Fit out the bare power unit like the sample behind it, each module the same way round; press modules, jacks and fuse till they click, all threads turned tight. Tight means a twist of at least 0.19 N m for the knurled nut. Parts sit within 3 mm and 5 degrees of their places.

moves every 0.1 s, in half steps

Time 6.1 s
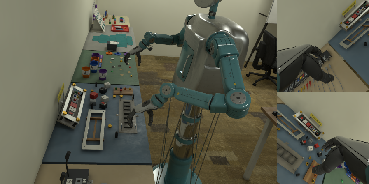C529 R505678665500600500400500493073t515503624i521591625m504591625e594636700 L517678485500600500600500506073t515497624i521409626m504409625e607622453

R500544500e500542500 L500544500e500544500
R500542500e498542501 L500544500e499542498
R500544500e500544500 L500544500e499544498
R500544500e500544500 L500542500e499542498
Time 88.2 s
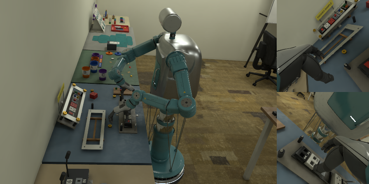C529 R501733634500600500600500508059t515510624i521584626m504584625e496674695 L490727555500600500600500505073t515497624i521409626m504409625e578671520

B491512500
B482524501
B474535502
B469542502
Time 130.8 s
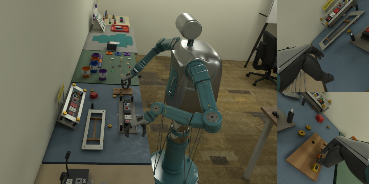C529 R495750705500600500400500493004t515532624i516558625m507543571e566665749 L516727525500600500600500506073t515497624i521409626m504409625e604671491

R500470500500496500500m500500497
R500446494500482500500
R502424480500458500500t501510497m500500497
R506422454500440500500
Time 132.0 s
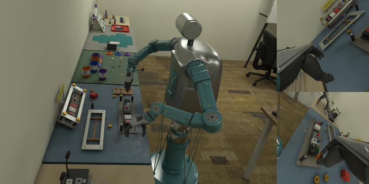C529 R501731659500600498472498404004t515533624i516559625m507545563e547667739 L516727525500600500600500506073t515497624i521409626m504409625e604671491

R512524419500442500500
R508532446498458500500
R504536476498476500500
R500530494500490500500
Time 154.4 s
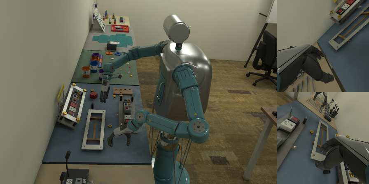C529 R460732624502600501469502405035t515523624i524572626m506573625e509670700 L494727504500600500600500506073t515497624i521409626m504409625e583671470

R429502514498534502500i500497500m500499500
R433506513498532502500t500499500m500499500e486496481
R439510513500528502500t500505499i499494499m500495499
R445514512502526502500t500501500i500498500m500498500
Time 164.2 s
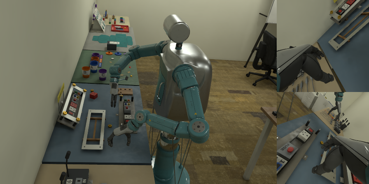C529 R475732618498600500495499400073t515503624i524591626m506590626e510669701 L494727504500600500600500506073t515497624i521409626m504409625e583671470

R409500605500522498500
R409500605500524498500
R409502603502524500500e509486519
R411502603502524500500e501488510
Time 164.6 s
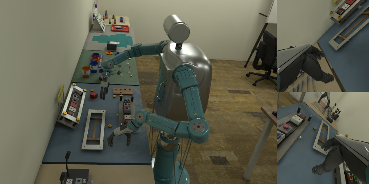C529 R457732640499600500479500402073t515503624i524591626m506590626e513666707 L494727504500600500600500506073t515497624i521409626m504409625e583671470

R411500603500524500500e496494500
R412502601500524498500e491500489
R416510598500522498500e482504476
R429526579502520500500
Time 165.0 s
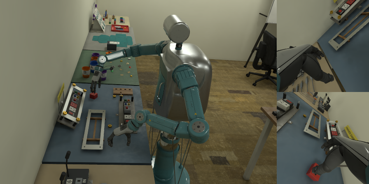C529 R439733661500600499463499407073t515503624i524591626m506590626e511666705 L494727504500600500600500506073t515497624i521409626m504409625e583671470

R447538560502516500500
R473544534502510500500
R491540513502506500500
R498526502
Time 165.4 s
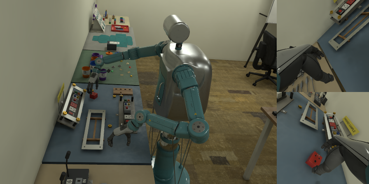C529 R434741667501600500457500410073t515503624i524591626m506590626e508670698 L494727504500600500600500506073t515497624i521409626m504409625e583671470

hold
hold
hold
R502516502t500506500i500496500m500495500
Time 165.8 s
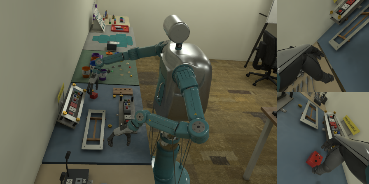C529 R434742667500600500457500410073t515503624i524591626m506590626e508671698 L494727504500600500600500506073t515497624i521409626m504409625e583671470

R502530502t500511500i500490500m500489500
R502536500t500512500i500490500m500488500
R500530500500498502500t500511500i500490500m500488500
R500520500t500510500i500489500m500489500
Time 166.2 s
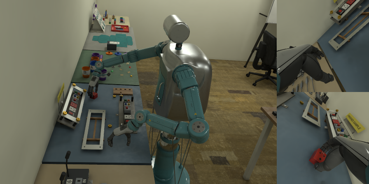C529 R434749668500600500457500410047t515516624i524579626m506577626e507674694 L494727504500600500600500506073t515497624i521409626m504409625e583671470

R500508500500500500500t500509500i500490500m500494500
Rt500497500i500494500m500499500
Rt500504499i500497499m500496498
Rt501518496i499492498m500490496
Rt503531492i499487497m500485495
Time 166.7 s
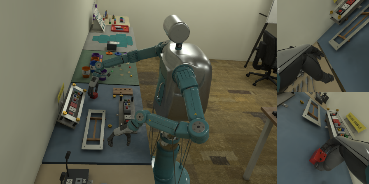C529 R434749668500600500457500410041t515517624i524573625m506573625e507674694 L494727504500600500600500506073t515497624i521409626m504409625e583671470

Rt503533490i498486496m500485495
Rt503533490i498484496m499483495
hold
hold
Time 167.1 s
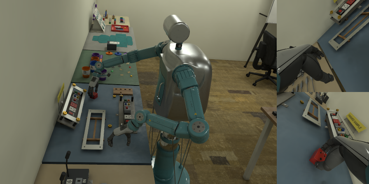C529 R434749668500600500457500410039t515519624i523573625m506572625e507674694 L494727504500600500600500506073t515497624i521409626m504409625e583671470

hold
R500480500500496500500
R502458498500488500500
R511428491500468500500
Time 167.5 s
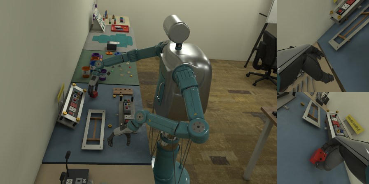C529 R435745667500600500460500408039t515519624i523573625m506572625e507672695 L494727504500600500600500506073t515497624i521409626m504409625e583671470

R526412480500448500500
R550418456500434500500e495460518
R575442436500428500500e501472518
R592470423500424498500e501488508
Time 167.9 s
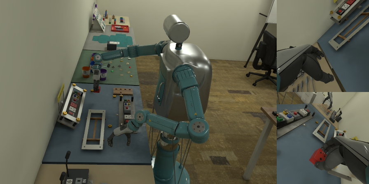C529 R444730659499600501503501400039t515519624i523573625m506572625e507665699 L494727504500600500600500506073t515497624i521409626m504409625e583671470

R599490418500424498500e498502498
R601498414498424498500e493508487
R601500412498424498500e490510477
R601500412500424498500e483510464
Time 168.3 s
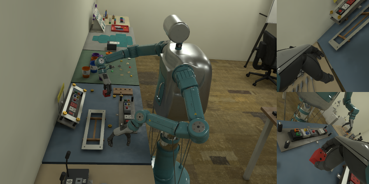C529 R464728641499600500554501416039t515519624i523573625m506572625e506666698 L494727504500600500600500506073t515497624i521409626m504409625e583671470

R601500414500424498500e479510456
R601500414500424498500e476510446
R601502416500426498500
R597504418500428498500
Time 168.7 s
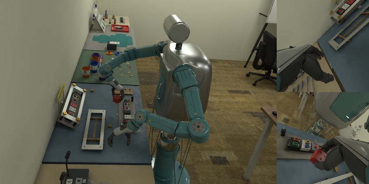C529 R485729623499600501590501457039t515519624i523573625m506572625e501668687 L494727504500600500600500506073t515497624i521409626m504409625e583671470

R593508421498430498500
R576522434498440500500
R556536452500452500500
R532540475500468498500
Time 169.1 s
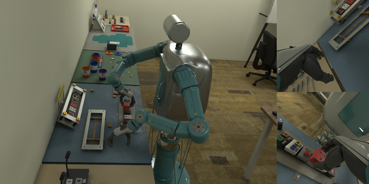C529 R501733609500600500600500499039t515519624i523573625m506572625e498673671 L494727503500600500600500506073t515497624i521409626m504409625e583671470

R513534489500484498500
R502522498
Rt501532490m500483494
hold
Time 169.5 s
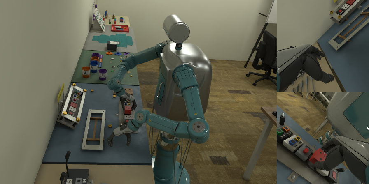C529 R503738608501600500600499507039t515519624i523573625m506572625e499675667 L494727504500600500600500506073t515497624i521409626m504409625e583671470

hold
R500512502498498500500
R500526502498494500500e500504494
R500530502
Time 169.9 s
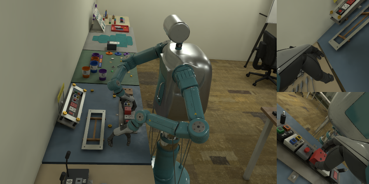C529 R503741608501600500600499509039t515519624i523573625m506573625e499676667 L494727504500600500600500506073t515497624i521409626m504409625e583671470

R498524500
R500518500
R502512500
R500508498
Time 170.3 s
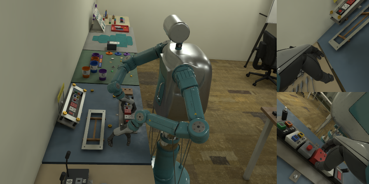C529 R503745608501600500600499509039t515519624i523573625m506573625e499677666 L494727504500600500600500506073t515497624i521409626m504409625e583671470

R500506498
R500504500
hold
hold
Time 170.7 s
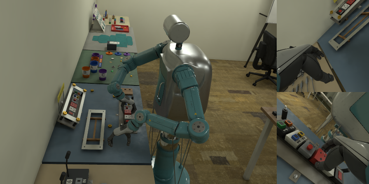C529 R503745608501600499600499509039t514519624i523573625m506573625e500678666 L494727504500600500600500506073t515497624i521409626m504409625e583671470

Rt504538487i499481495m499480493
R500506500t505545481i498477493m499476490
R500512502t505546481i498476493
R500514502t505546480m500475490
R500516502
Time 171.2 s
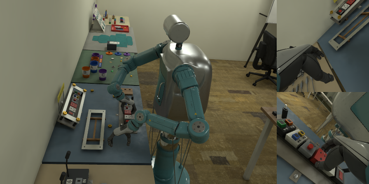C529 R503746608501600499600499509038t515520624i524573625m507573625e500678666 L494727504500600500600500506073t515497624i521409626m504409625e583671470

R500518504
R500522504
R500526506
R500528506502500500500
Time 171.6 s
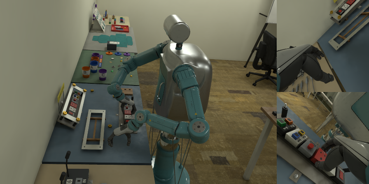C529 R503747608501600499600500509038t515519624i524573625m507573625e500679665 L495727504500600500600500506073t515497624i521409626m504409625e583671470

R498532506
R497528508
R499528508
hold
hold
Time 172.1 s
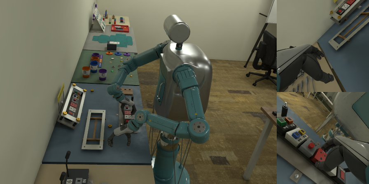C529 R503748608501600499600499509038t515520624i524572625m507572625e500679665 L495727503500600500600500506073t515497624i521409626m504409625e583671470

R500512504t502525494i498487497m499487496 L485504507500514500500t500494500i500503500m500505500
R500498502500498498500t500500501i500499500m500499500 L473508512500528500500
R498498502t500499500i500501500m500501500 L457512517500544500500t500494500i500503500m500505500
R498498500500500500500t500499500i500502500m500501500 L448514522500558500500t500495500i500504500m500505500
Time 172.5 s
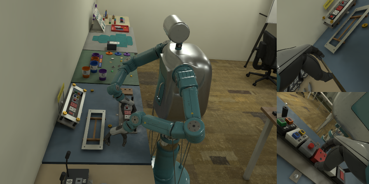C529 R503747608501600499600499509043t515517624i524574625m507574626e500679665 L488729506500600500598500482063t516491624i521412626m504414625e578670469

Rt500499499i500502500m500501500 L442516525500566500500
R500498500t500498500i500502500m500502500 L438520527500570500500i500503500
R500492502t500493500i500508500m500508500 L435520529500572500500t500497500i500501500
R500484502t500493500i500509500m499511499 L435518531500574502500t500488499i500507499m500504499
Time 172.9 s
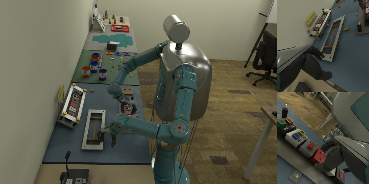C529 R503746608501600499600499509052t515513624i524580626m507579626e500679665 L475733512501600500578499437056t516488624i521416626m504418625e562677473

R500476500i500506500m499507500 L435518531500574502500t500499500i500500499m500501500
R500468500t500498500m499502500 L435520529500572502500t500503500i500501500m500499500
R494456500500510500500m500499500 L438520527500570500500
R484446501500522500500e490472525 L442520525500566500500
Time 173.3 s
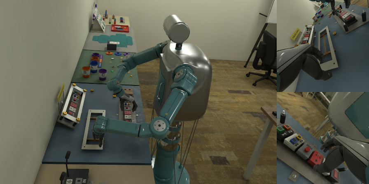C529 R502738608501600499600499504059t515509624i524584626m506584625e499676668 L462737518501600500536500407055t515488624i521418625m504418625e540683486

R457452505500542500500 L450520522500558502500
R427466508500560500500 L461520517498548502500
R409482511500572500500 L473522510498530502500
R403492510500574500500 L486522505498514500500
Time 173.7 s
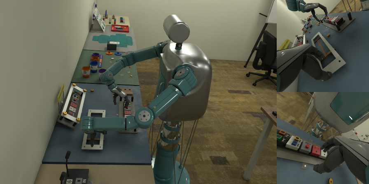C529 R487732610500600499592499461059t515509624i524584626m507584625e498672674 L455741522500600500508500400056t515488624i521418626m504417625e522680500

R401498510500574500500 L496518500
R403500510500572500500e499492514
R403502510500572500500e499490512
R401502510502572502500
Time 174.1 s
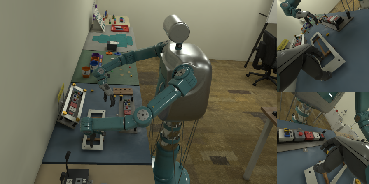C529 R466732612501600499560499420059t515509624i524584626m507584625e498671677 L455743522500600500507500400056t515488624i521418626m504417625e521680502

R405510510502572502500
R413520509500570502500
R433534507500560502500
R456542502500548502500
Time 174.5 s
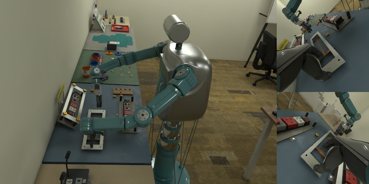C529 R450737614500600500517500401059t515509624i524584626m507584625e499672677 L455743522500600500507500400056t515488624i521418626m504417625e521680502

R480544500500530500500
R494536500500514500500
R500522498
hold
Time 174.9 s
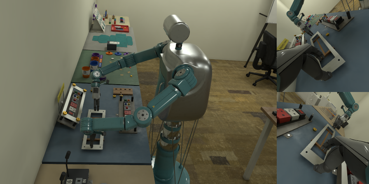C529 R448743614501600500507500400059t515509624i524584626m507584625e500675675 L455743522500600500507500400056t515488624i521418626m504417625e521680502

R500500500500500502500
hold
hold
R502512500 L502512500
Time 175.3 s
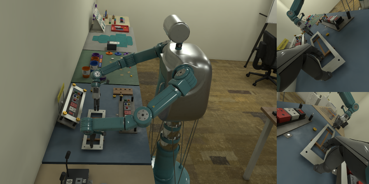C529 R448743614500600500507500400059t515509624i524584626m507584625e500675676 L455743522500600500507500400056t515488624i521418626m504417625e521680502

R502526500502500500500 L502526502
R502536500 L502536502
R500536500 L500536502
R500530500 L500530500
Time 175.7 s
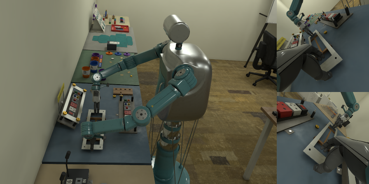C529 R448750615500600500507500400059t515509624i524584626m507584625e501678672 L455750522501600500507500400056t515488624i521418626m504417625e519681505

R500522500 L500522500
R502512500 L500512500
L500504500
R500500500
hold
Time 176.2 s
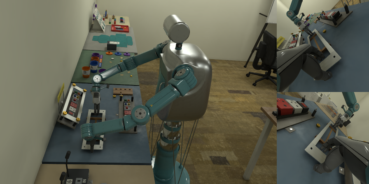C529 R449752615500600500507500400059t515509624i524584626m507584625e501679671 L455752522500600500507500400056t515488624i521418626m504417625e518681507

hold
Rt501507500i499494500m500494500 Lt500494500i500505500m500505500
Rt501512500i499489500m500489500 Lt500488500i500511500m500511500
Rt500513500i500488500m500488500 Lt500498500i500501500m500501500
Rt500503500i500499500m500499500 Lt500495500i500503500m500501500
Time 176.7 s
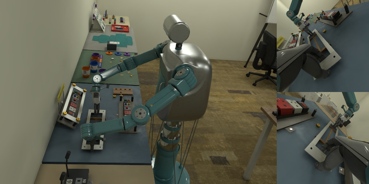C529 R449752615500600500507500400040t515519624i524574626m507574625e501679671 L455752522500600500507500400041t516481624i521425626m504425625e518681507

Rt500505499i500498499m500498499 Lt500499500i500504500m500503500
Rt500506499 Lt500497500m500505500
Rt500507499i500496499m500496499 Lt500497500i500505500m500505500
Lt500499500i500502500m500499500
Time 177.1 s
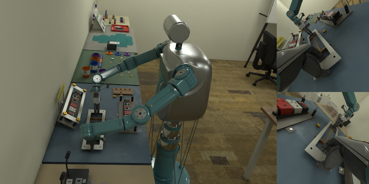C529 R449752615500600500507500400037t515522624i524573625m507574625e501679671 L455752522500600500507500400038t515480624i521428626m504426625e518681507

Ri500496500 Lt500495500i500504499m500500499
Rm500497500 Lt500493499i500505499m500501500
Rt501506500
Rt501506499m500496499 Lt500492499i500507499m500503500
hold
Rt500508499i499496499
hold
R500498500 L500498500
R500482500e495486514 L500482500
R502460502 L500460500
